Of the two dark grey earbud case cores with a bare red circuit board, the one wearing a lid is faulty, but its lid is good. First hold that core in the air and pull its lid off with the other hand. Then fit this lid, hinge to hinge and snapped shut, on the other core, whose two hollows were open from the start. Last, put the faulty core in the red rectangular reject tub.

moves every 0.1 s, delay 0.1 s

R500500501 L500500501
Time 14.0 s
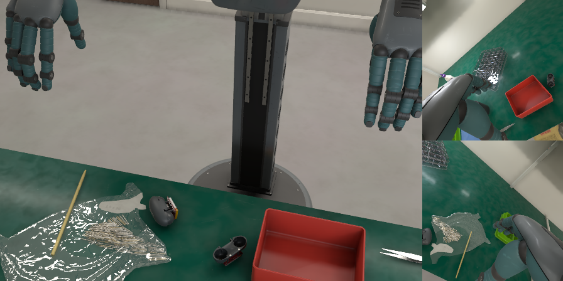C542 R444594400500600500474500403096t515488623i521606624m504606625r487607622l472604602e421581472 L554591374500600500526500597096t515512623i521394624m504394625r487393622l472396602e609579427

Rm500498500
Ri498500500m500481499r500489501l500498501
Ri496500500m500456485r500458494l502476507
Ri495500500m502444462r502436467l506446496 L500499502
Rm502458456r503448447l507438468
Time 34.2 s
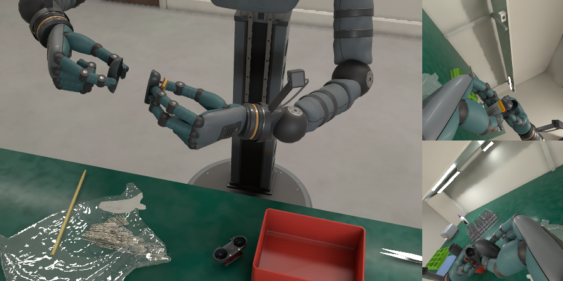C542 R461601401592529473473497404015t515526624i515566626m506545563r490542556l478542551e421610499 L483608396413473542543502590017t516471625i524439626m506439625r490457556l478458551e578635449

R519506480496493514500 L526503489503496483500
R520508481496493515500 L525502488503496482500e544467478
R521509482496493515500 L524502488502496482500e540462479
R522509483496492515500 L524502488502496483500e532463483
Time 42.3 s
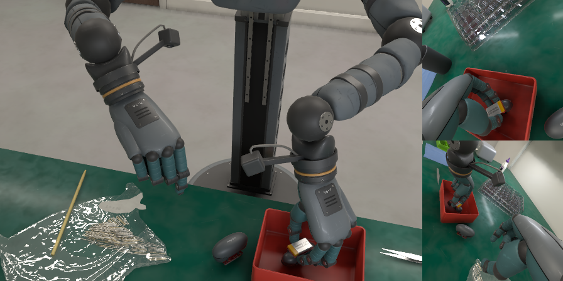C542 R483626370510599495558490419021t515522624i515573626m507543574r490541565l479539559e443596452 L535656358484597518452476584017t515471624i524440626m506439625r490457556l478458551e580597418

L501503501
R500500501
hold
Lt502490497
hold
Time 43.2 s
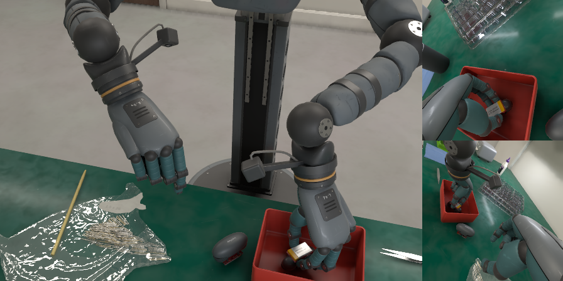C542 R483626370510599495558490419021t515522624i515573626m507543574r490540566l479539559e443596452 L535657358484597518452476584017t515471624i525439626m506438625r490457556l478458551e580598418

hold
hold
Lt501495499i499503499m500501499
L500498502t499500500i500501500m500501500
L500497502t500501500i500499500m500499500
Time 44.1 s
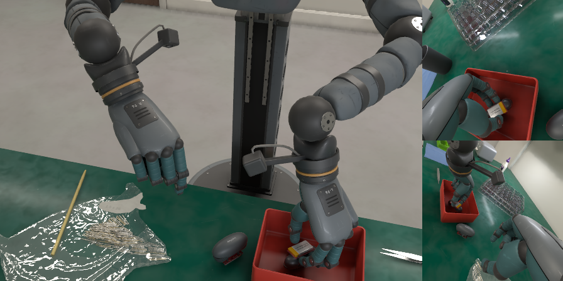C542 R484626370510599495558490419021t515522624i515573626m507543574r490540566l479539559e443596452 L535652358484597518452476584023t516474624i525436626m506435625r490457556l478458551e581594417

L500461502t500506500i499491499m500492500r500501503
L500459502t500504500r500502507l501502506
L500461502r500500504l501501504
L500468502r500500504l500500503
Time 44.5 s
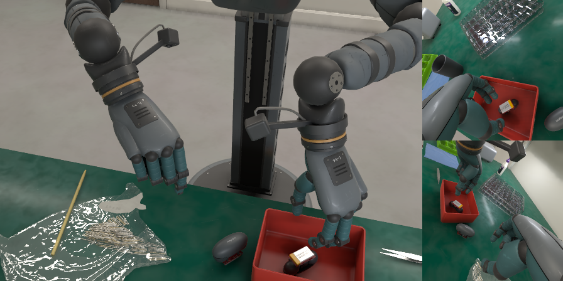C542 R484626370510599495558490419021t515522624i515573626m507543574r490540566l479539559e443596452 L535634358484597518452476584037t515479624i524427625m506427625r490459562l478460556e582588416

L500478501r500500502l500500502
L500489501r500500502
hold
Lr500500502l501500501
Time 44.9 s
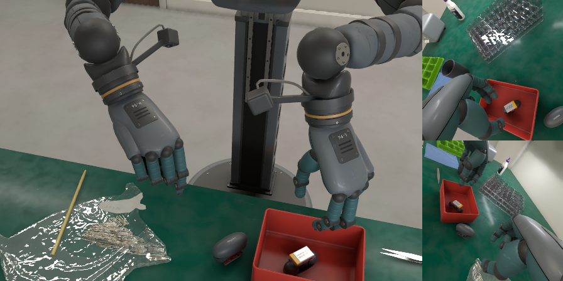C542 R483626370510599495558490419021t515522624i515573626m507543574r490540566l479539559e443596452 L535629358484597518452476584037t515480624i524427625m506427625r490459565l478460558e582585416

Lr500501501
Lr500501501
Ll500501501
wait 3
R511504497t500499500
R524509492501500501500
R534515489502500501500 L500500501
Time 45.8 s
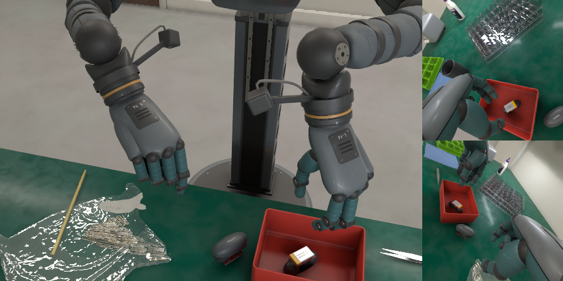C542 R488629368510599496558491419022t515521624i515573626m507543574r490540566l479539559e447596450 L535629358484597518452476584037t515480624i524427625m506427625r490460566l478461560e582585416

R538521487502500501500
R537528488501500502500
R532532489501500502500
R520530494
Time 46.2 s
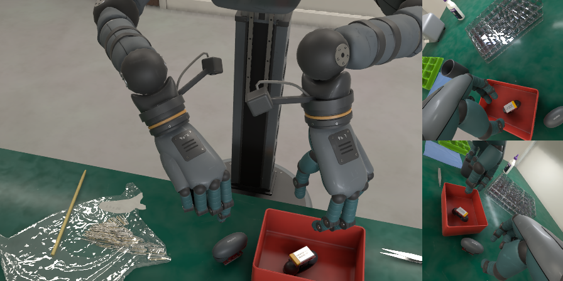C542 R503638363508600499559495419022t515521624i515573626m507543574r490540566l479539559e463597443 L535629358484597518452476584037t515480624i524427625m506427625r490460566l478461560e582585416

R509524499
R502513501
hold
hold
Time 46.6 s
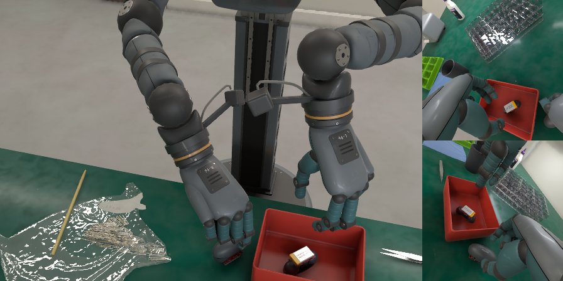C542 R507647361507600499559495419022t515521624i515573626m507543574r490540566l479539559e468599443 L535629358484597518452476584037t515480624i524427625m506427625r490460566l478461560e582585416

hold
R499499503
R499500503
R499503503
R499507503
R499511503500500500500e505498498
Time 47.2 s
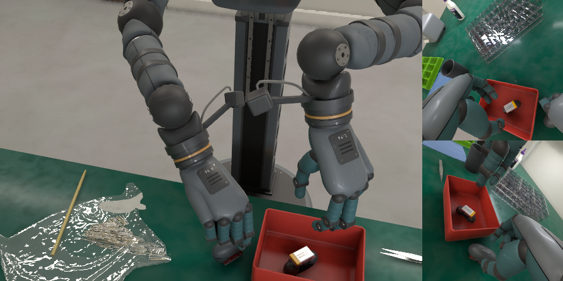C542 R507649361507600499559495419022t515521624i515573626m507543574r490540566l479539559e468600443 L535629358484597518452476584037t515480624i524427625m506427625r490460566l478461560e582585416

R499513503e505497498
R499510502e506498498
R500507503e506499498
R499503503
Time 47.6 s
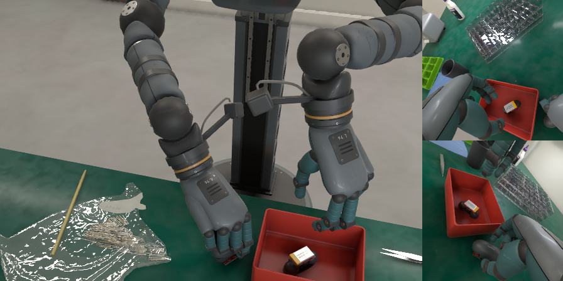C542 R507654361507600499559495419022t515521624i515573626m507543574r490540566l479539559e469599443 L535629358484597518452476584037t515480624i524427625m506427625r490460566l478461560e582585416

hold
hold
hold
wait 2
R499499505
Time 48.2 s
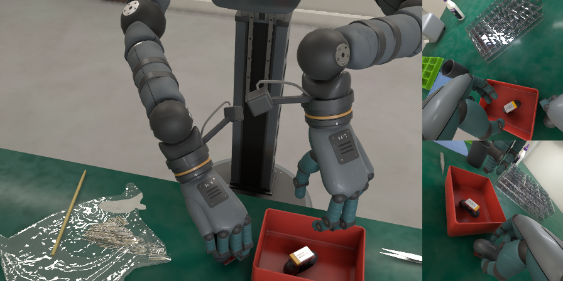C542 R507655361507600499559495419022t515521624i515573626m507543574r490540566l479539559e469599443 L535629358484597518452476584037t515480624i524427625m506427625r490460566l478461560e582585416

hold
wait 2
Rt500503500i500495499
R500498503t500505500i500493499
Ri500494500
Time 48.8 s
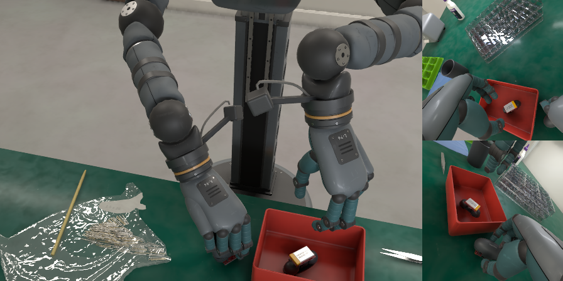C542 R507655361507600500559495419020t515522624i515570625m507543574r490540566l479539559e468599443 L535629358484597518452476584037t515480624i524427625m506427625r490460566l478461560e582585416

Rt500504500i500496500
Rt500501500i500499500
Rt501505499i501495499m500500498r500500499l500501499
Rt501508498i501492498m500500497r500500497l501500497
Rm500500497
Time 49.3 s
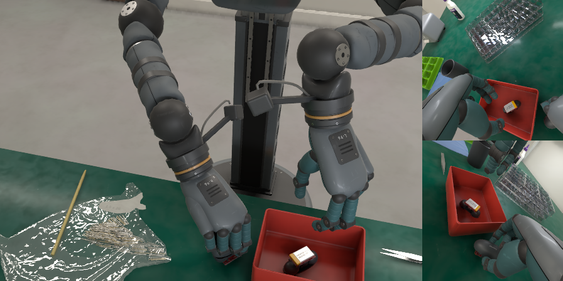C542 R507654361507600499559495419015t515525624i515567625m507543573r490540565l479539558e468599443 L535629358484597518452476584037t515480624i524427625m506427625r490460566l478461560e582585416

Rt501508499i501491498m500500497r500500497l501500497
Rm500500497r500500497l500500497
Rm500500497
R499499503499500500500t500509498m500500497r500500497l500500498
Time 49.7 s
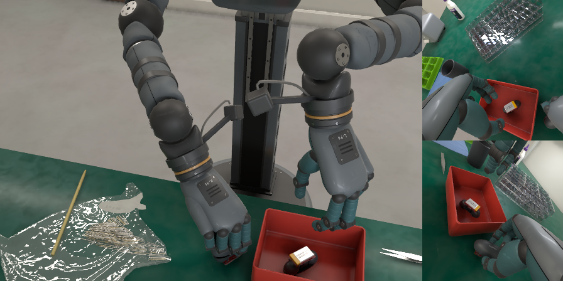C542 R507654361507600499559495419014t515525625i515566625m507543569r491540561l479539554e468599443 L535629358484597518452476584037t515480624i524427625m506427625r490460566l478461560e582585416

R499497502495501500500m500500497r500500497l500501498
R500495503491502500500
R501496504493502500500m500500497r499501498l500501498
R501500504
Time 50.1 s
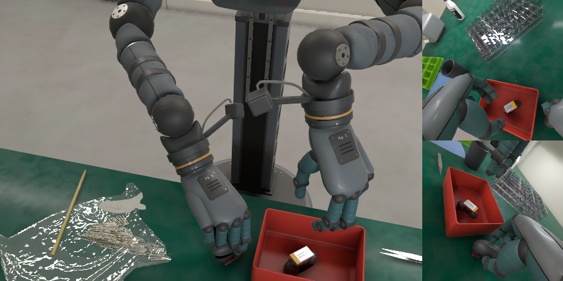C542 R507653361507599490557488419014t515526624i515566625m507543566r490540558l479540552e462602446 L535629358484597518452476584037t515480624i524427625m506427625r490460566l478461560e582585416

hold
R501500503m500501498r500501499l500501499
R501499502502501497500
R499499502504502494500
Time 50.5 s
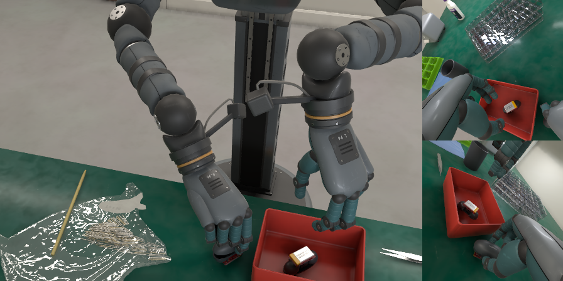C542 R507654362508599491556488418015t515526624i515566625m507544563r490541557l478541551e462602446 L535629358484597518452476584037t515480624i524427625m506427625r490460566l478461560e582585416

R498500502504503493500m500501499r500502499l500501500
R498501502504503494500
R498501502503502496500
R499500502502501498500
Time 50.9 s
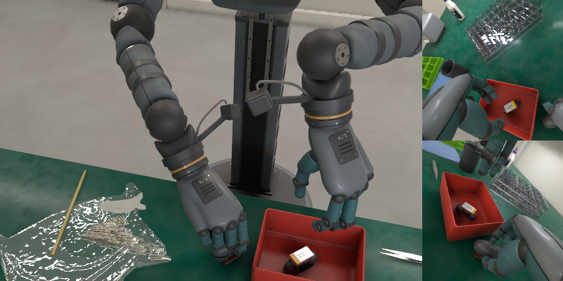C542 R507654361517599497552488415015t515526624i515566625m507545562r490543556l478542551e464603445 L535629358484597518452476584037t515480624i524427625m506427625r490460566l478461560e582585416

hold
R500499502
hold
hold
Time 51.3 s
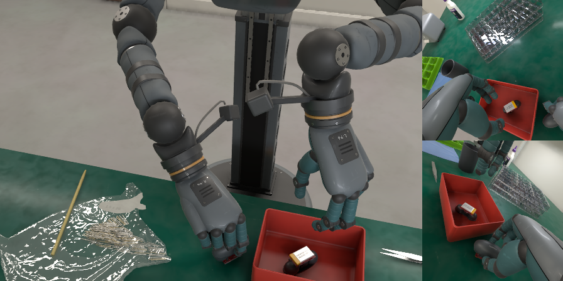C542 R507655361517598498552489415015t515526624i515566625m507545562r490543556l478542551e465603445 L535629358484597518452476584037t515480624i524427625m506427625r490460566l478461560e582585416

R499499502500499499500
R499499502500498499500
R499500503
R500501503
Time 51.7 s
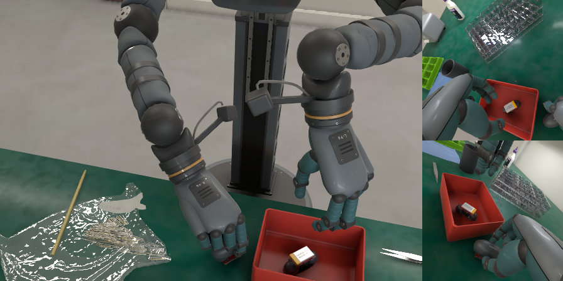C542 R507655361518598498553489416015t515526624i515566625m507545562r490543556l478542551e465602445 L535629358484597518452476584037t515480624i524427625m506427625r490460566l478461560e582585416

hold
R500501503
hold
R499501503
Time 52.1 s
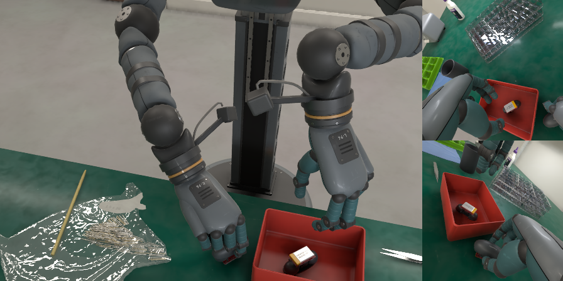C542 R507655361518598498553489416015t515526624i515566625m507545562r490543556l478542551e466603445 L535629358484597518452476584037t515480624i524427625m506427625r490460566l478461560e582585416

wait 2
Rt501504499i501496499
Rt500499500i500499500
Ri500501500
Rt500498500i500502500
Rt500498500i500502500
R500499502t500497500i500503500
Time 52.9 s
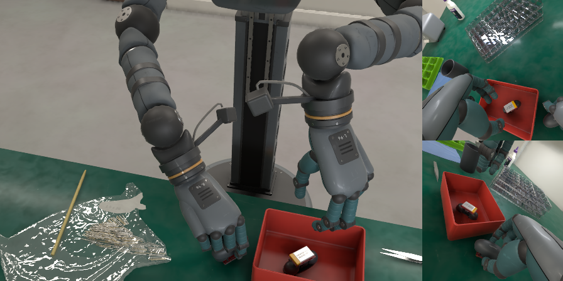C542 R507656361518598498553489416019t515523624i515568626m507545562r490543556l478542551e466603445 L535629358484597518452476584037t515480624i524427625m506427625r490460566l478461560e582585416

Rt500492500i500508500m500499504r500499504l501498502 L500499502
Rt500494500i500508500m500498507l500499503
Rm500498508r500498507l501498506
Rm499499507l500500504
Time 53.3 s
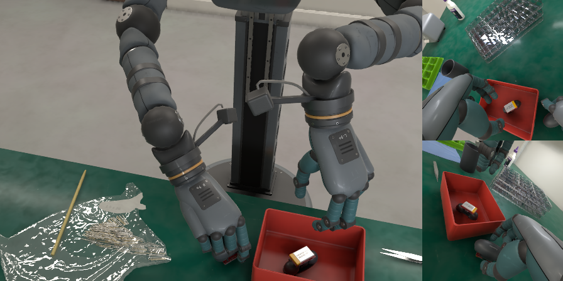C542 R507656361518598498553489416028t515517624i515576626m507543569r490542560l478540554e466603445 L535629358484597518452476584037t515480624i524427625m506427625r490460566l478461560e582585416

Rm499500505r500501503l500500502
Rr500500502l500500502
Rm500501502r500500502
hold
Rl500500501
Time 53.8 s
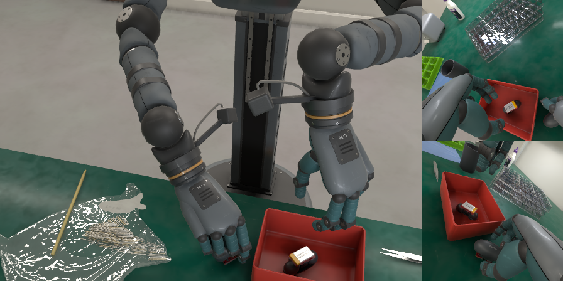C542 R507656361518598498553489416029t515517624i515577626m506544574r490541565l478540559e466603445 L535629358484597518452476584037t515480624i524427625m506427625r490460566l478461560e582585416

Rr500499501
hold
R499497503l501499501
R499492503
R500486503
R500480503
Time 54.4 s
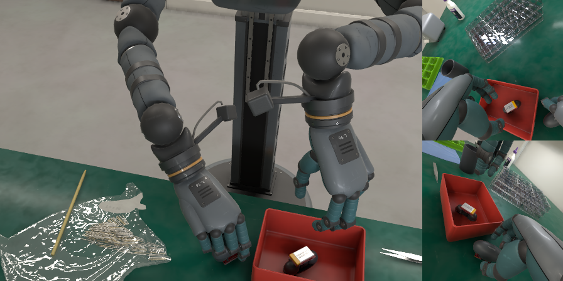C542 R507653361518598498553489416029t515517624i515577626m506544574r490540566l479539560e465602445 L535629358484597518452476584037t515480624i524427625m506427625r490460566l478461560e582585416

R499473503
R498467503
R495464504
R489462507
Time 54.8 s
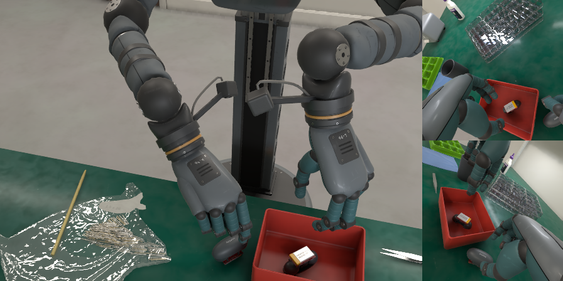C542 R506639362518598498553489416029t515517624i515577626m506544574r490540566l479539560e460597444 L535629358484597518452476584037t515480624i524427625m506427625r490460566l478461560e582585416

R485466510e481485502
R482472511
R484480509
R489488506
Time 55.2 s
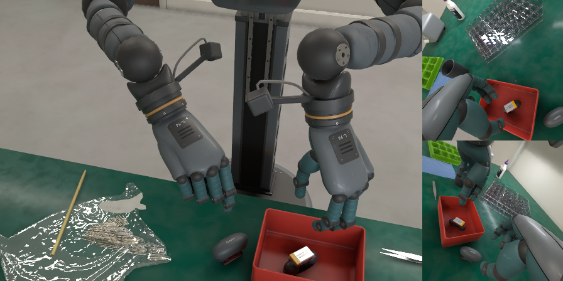C542 R499627365518598498553488416029t515517624i515577626m506544574r490540566l479539560e451592446 L535629358484597518452476584037t515480624i524427625m506427625r490460566l478461560e582585416

R494494504
hold
hold
hold
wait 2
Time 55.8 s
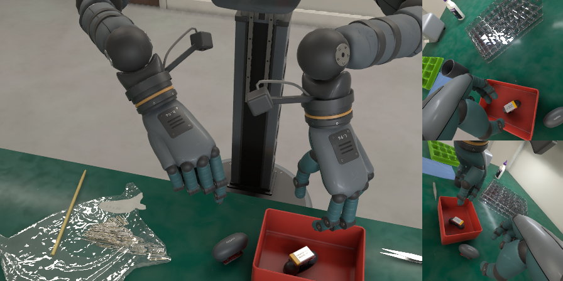C542 R498626366518598498553489416029t515517624i515577626m506544574r490540566l479539560e450592447 L535629358484597518452476584037t515480624i524427625m506427625r490460566l478461560e582585416

R500500501
hold
R500500501
hold
hold
